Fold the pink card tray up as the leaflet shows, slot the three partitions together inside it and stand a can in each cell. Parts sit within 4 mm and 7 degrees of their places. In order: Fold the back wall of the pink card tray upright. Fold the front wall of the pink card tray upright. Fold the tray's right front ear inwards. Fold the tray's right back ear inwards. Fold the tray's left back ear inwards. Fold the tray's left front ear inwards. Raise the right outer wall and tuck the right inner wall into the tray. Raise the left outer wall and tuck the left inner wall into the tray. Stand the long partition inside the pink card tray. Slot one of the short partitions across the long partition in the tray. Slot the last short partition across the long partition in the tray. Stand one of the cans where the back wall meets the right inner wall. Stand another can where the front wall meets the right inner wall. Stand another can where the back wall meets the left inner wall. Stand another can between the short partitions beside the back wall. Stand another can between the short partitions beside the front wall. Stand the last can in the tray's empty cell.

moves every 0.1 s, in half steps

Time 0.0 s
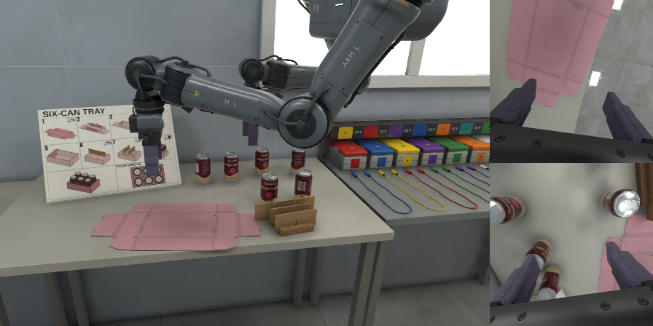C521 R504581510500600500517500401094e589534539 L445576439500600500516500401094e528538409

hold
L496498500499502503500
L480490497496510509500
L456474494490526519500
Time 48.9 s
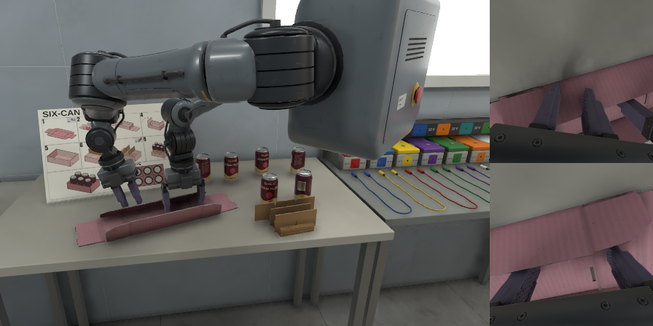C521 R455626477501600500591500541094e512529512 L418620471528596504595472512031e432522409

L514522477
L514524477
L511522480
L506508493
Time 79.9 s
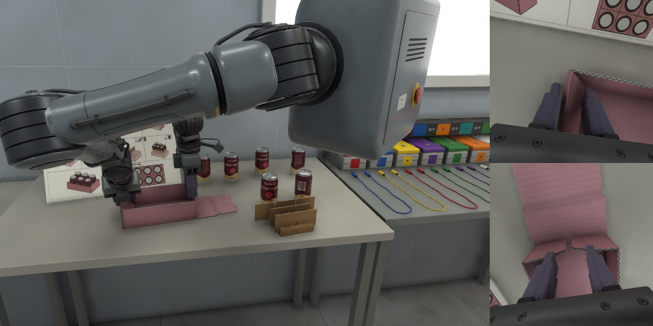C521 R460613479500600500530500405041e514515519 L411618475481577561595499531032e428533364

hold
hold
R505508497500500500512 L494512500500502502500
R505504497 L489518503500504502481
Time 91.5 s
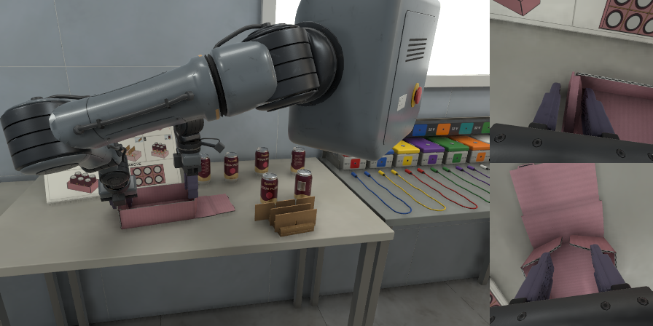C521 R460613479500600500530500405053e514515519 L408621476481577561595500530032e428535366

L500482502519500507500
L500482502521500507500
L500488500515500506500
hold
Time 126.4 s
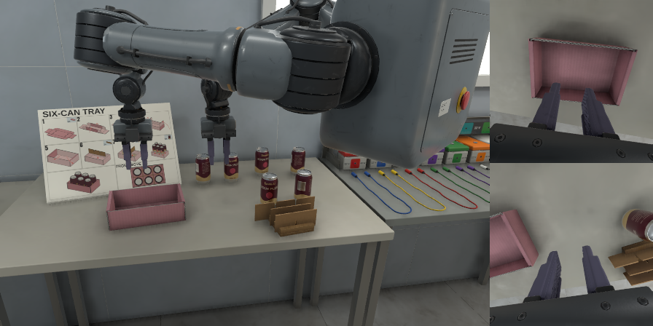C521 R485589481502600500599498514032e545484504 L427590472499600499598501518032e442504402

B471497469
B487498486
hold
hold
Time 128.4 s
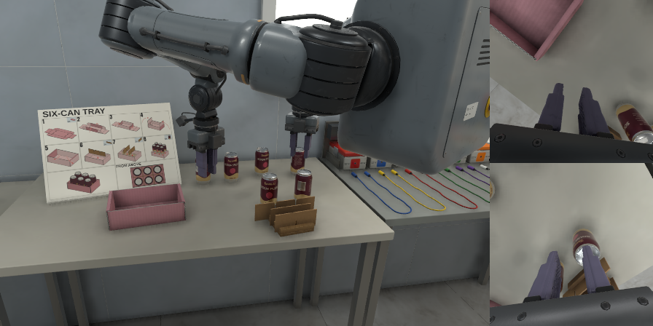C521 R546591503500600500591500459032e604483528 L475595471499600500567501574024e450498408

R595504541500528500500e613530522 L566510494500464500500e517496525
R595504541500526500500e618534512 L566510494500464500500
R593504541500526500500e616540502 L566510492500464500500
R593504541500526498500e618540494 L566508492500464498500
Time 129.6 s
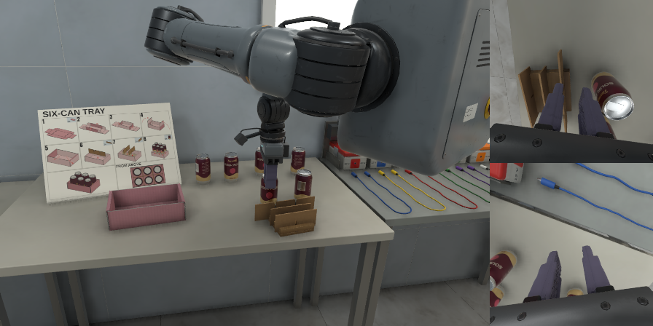C521 R590593522500600500565500424032e658500524 L519601467500600500489500599024e464503429

L560506494500466500500e541492538
L550506496500472500500e535496531
L530504497500484500500
hold
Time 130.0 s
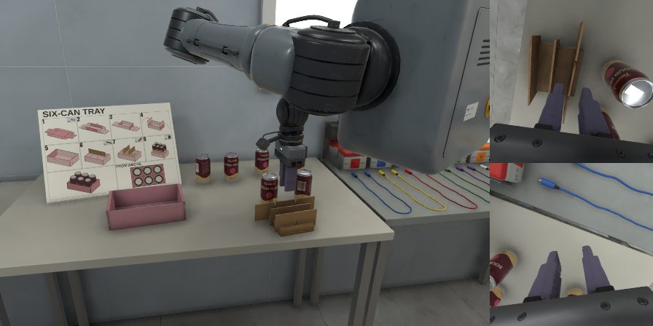C521 R590593522500600500565500424032e658499524 L530602466499600500470500595024e471502435

hold
hold
hold
hold
R500498502
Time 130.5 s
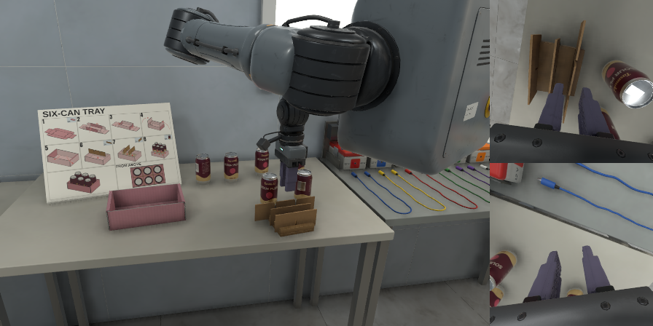C521 R590593522500600500565500424032e658499524 L530602466500600500470500595024e471502435

L498500500
hold
hold
hold
L498528502
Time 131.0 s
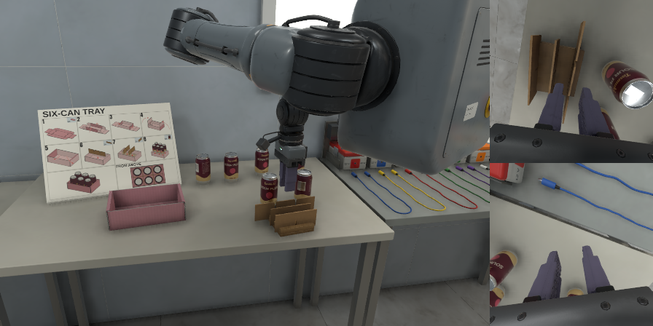C521 R590593522500600500565500424032e658499524 L529602466500600500470500595024e471502435

L496554502
R500500500 L498560500
L500554500
L500538500
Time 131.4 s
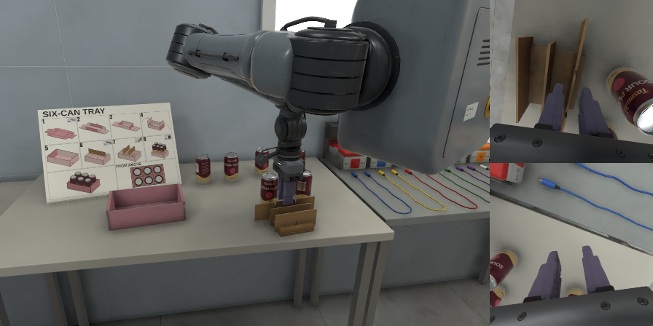C521 R590593522500600500565500424032e658499524 L529614466500600500470500595024e471511436

L500522500500500500476
L500512500
hold
hold
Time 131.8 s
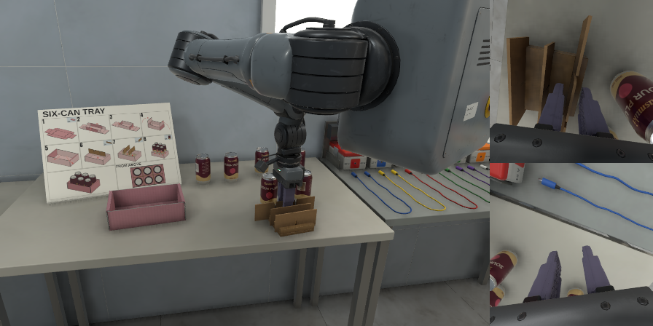C521 R590593522500600500565500424032e658499524 L529617466500600500470500595018e472513437

L500500500
hold
hold
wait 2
L500482500
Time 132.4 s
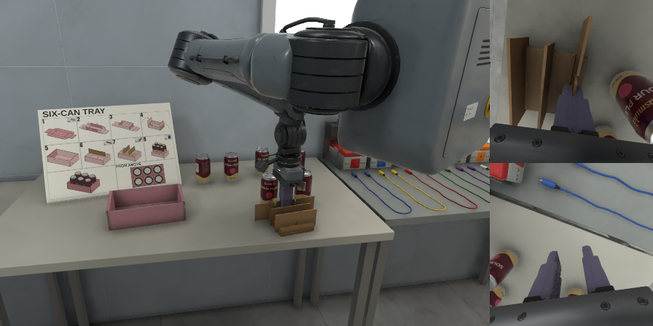C521 R590593522500600500565500424032e658499524 L529617466499600500470500595002e472513437

L500460500e494470496
L500440500e492452494
L500426500
L498418502
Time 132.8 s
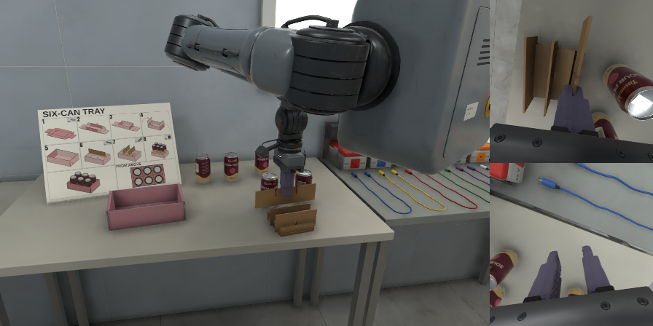C521 R590593522500600500565500424032e658499524 L529605466500600500470500595002e471504435

L492418502e493432482
L462434501500498500500e481424465
L430454501500494500500e466446451
L406476503500492498500e452476440
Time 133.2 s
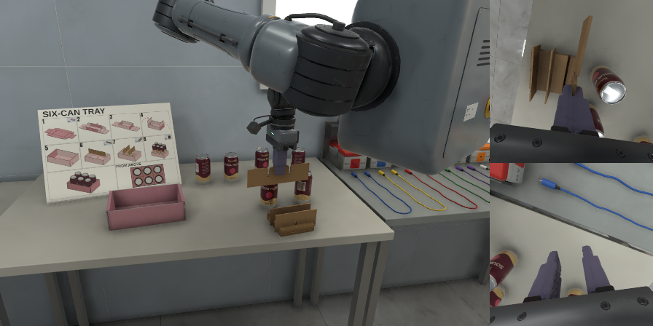C521 R590593522500600500565500424032e658499524 L521590466499600500468500595002e466490428

L396494506500492498500
L392500506500492500500
L390500504500490502500
L390500504500490502500
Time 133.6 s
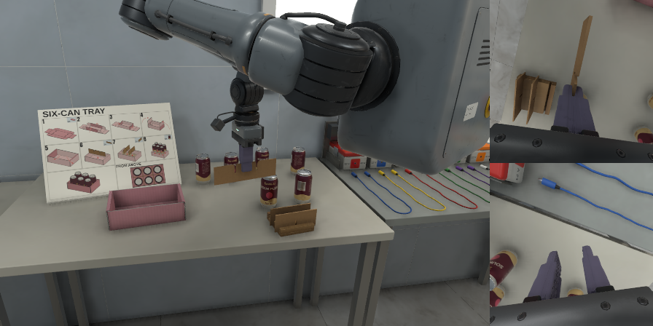C521 R590593522500600500565500424032e658499524 L497589467500600500461500592002e455490414

L390502504500492502500
L392506506500492500500e479500461
L394512504500490500500e481506465
L392516504500490502500e481520471
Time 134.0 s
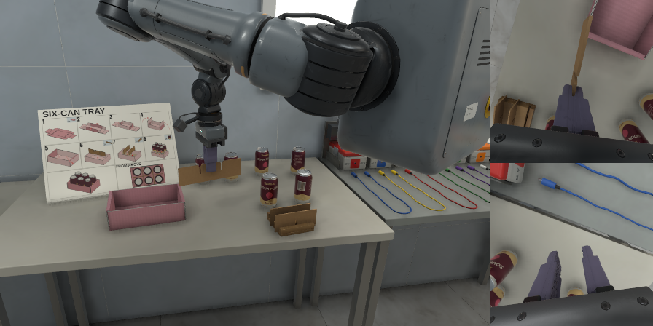C521 R590593522500600500565500424032e658499524 L473591468500600500455500589002e450491405

L394522504500492502500
L394522504500492500500
L394522504500490500500
L394520504500490502500
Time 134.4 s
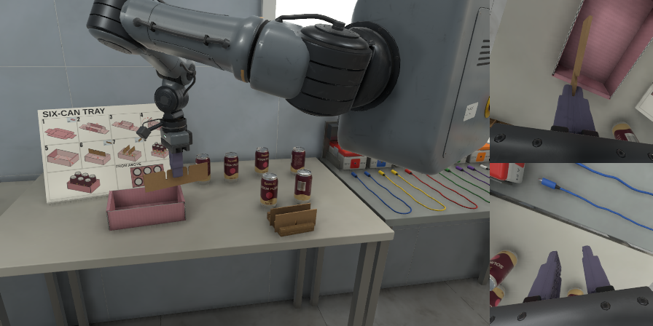C521 R590593522500600500565500424032e658499524 L452595469501600500450501586002e448496402

L398520506502492502500
L414518505502494500500
L436512504500494500500
L466506503
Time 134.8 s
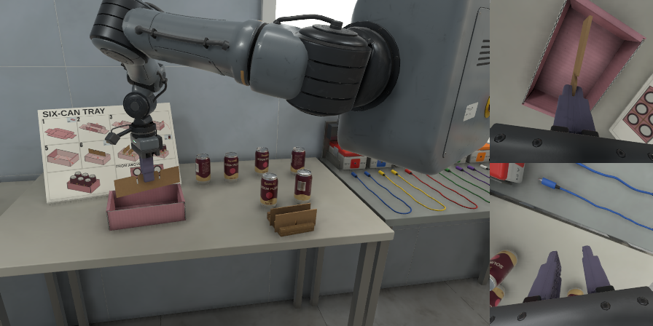C521 R590593522500600500565500424032e658499524 L431599470501600500445500583002e448500405

L490502502
R500500500
hold
hold
hold
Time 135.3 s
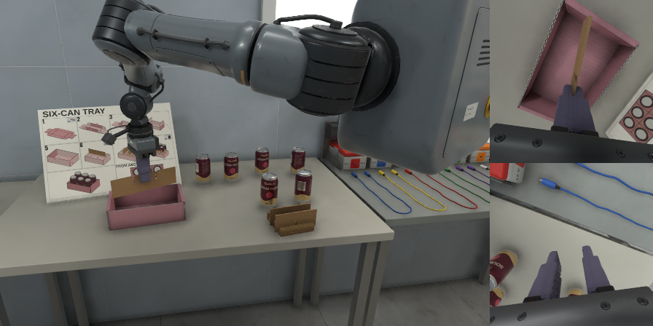C521 R590593522500600500565500424032e658499524 L428599470500600500444500583002e448500405

L500516500
L500532500
L500538498500506500500
L500536500500514500500
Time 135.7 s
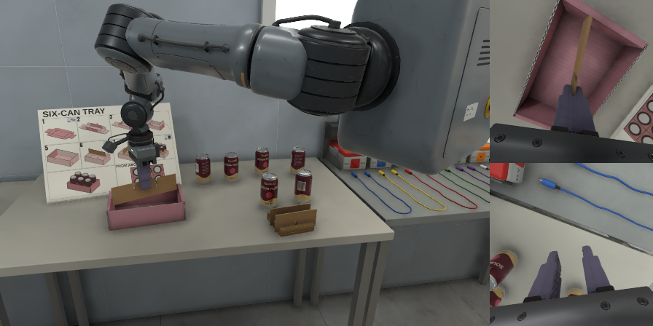C521 R590593522500600500565500424032e658499524 L428606470500600500447500585002e448503406

L500534500500522500500
L502532500502528502500
L500532500500530500500
L500532500500530500500e498526504
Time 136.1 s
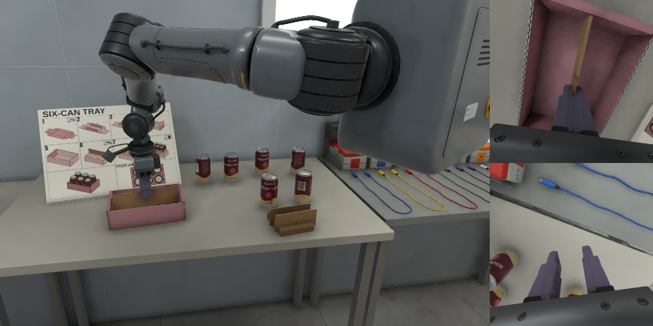C521 R590593522500600500565500424032e658499524 L428613470500600500466500594002e449507408

L500532500500520500500e498536500
L500532498500508500500
L500518500
L498504502
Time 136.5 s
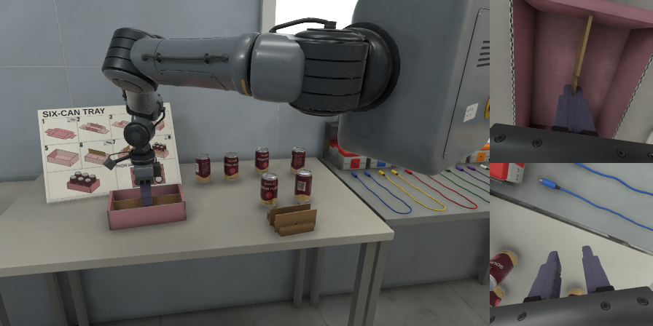C521 R590593522500600500565500424032e658499524 L428618470500600500472500596002e449513408

hold
hold
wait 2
L500500500500500500524
hold
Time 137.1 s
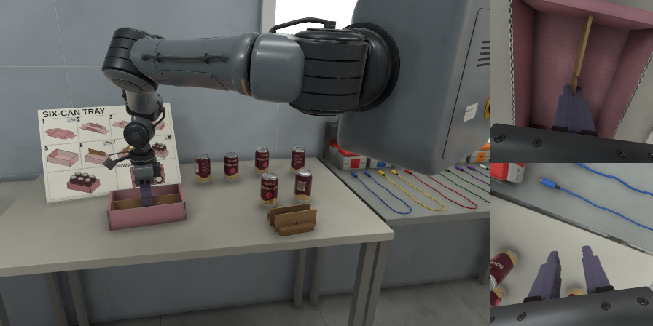C521 R590593522500600500565500424032e658499524 L428618470500600500472500596002e449513408

hold
hold
hold
hold
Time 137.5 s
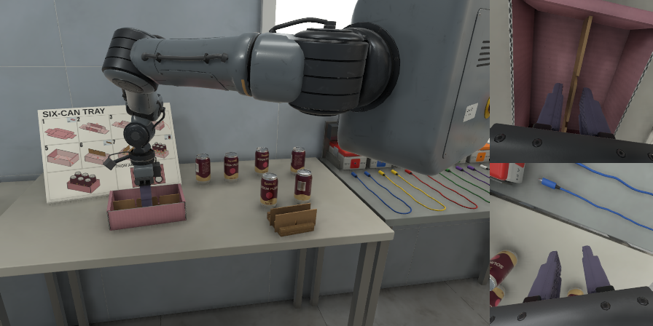C521 R590593522500600500565500424032e658499524 L428619470500600500472500596026e449513408

L500490500
L500470500
L506454500
L520450499
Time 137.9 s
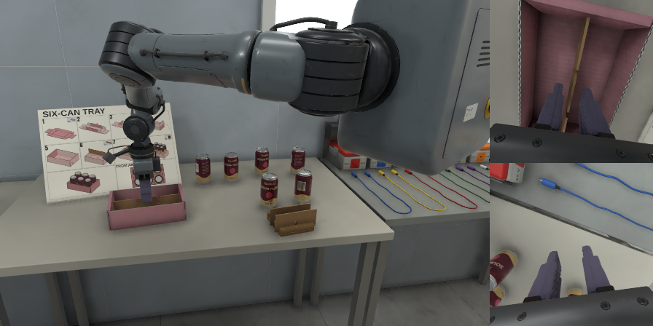C521 R590593522500600500565500424032e658499524 L428614470500600500472500596026e448509407

L546460496500500500497
L576478493
L596490492
L602494490
